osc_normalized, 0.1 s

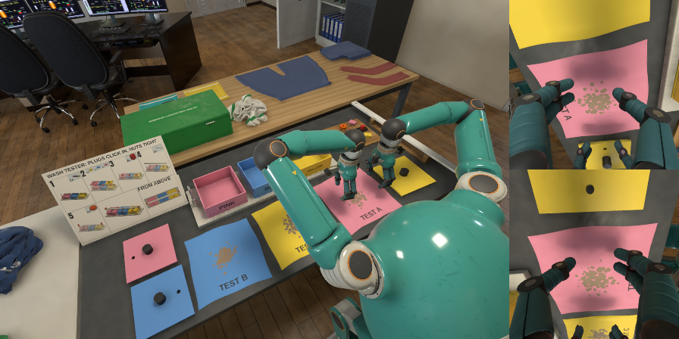R 366 -160 68, -1 0 -100, -100 4 1, 56, tips 0 -36 146, 12 37 147, -12 37 147. L 375 -1 83, 0 0 -100, 97 -24 0, 56, tips 0 36 146, 12 -37 147, -12 -37 147. Base. Camera -79 500 850, 66 -24 -71, -42 -90 -9

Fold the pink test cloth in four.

[0.001, 0.014, -0.035, 0.001, -0.001, 0.012, 0.26, 0.000, 0.010, 0.000, 0.000, -0.009, 0.000, 0.000, -0.009, 0.000, -0.013, 0.000, -0.053, 0.000, -0.003, 0.081, 0.25, 0.000, -0.009, 0.000, 0.000, 0.009, 0.000, 0.000, 0.009, 0.000, 0.000, 0.000, 0.000]
